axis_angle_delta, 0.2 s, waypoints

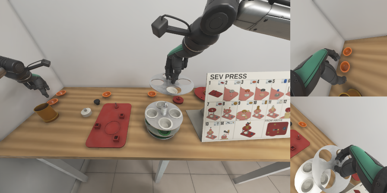R 478 -101 252, 0 0 -100, 99 14 0, 16, tips 13 32 123, 23 64 125, 5 63 124, -10 42 56, -22 41 51. L 585 558 108, 1 0 -100, -76 -65 -1, 65, tips 15 -7 124, 23 -86 125, 7 -87 125, -10 -40 66, -22 -39 59. Base. Head 0 32. Camera 149 0 437, 77 0 -64, 0 -100 0

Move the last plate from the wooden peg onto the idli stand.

right position: -0.6 1.8 -4.0; rotation: 0.14 0.01 -0.99 1.4; gripper: 0.1; thumb: 0.5 3.2 -1.5; index: -0.2 -2.0 -0.8; middle: 0.0 -1.5 -0.7; ring: -0.1 0.0 0.1; little: 0.0 0.0 0.0
left position: 1.1 2.3 -3.8; rotation: 0.06 0.00 1.00 11.2; gripper: 6.5; thumb: 0.0 0.0 0.0; index: 0.0 0.0 0.0; middle: 0.0 -0.1 0.0; ring: 0.0 0.0 -0.1; little: 0.1 0.0 0.0
base: 0.0 0.0 0.0
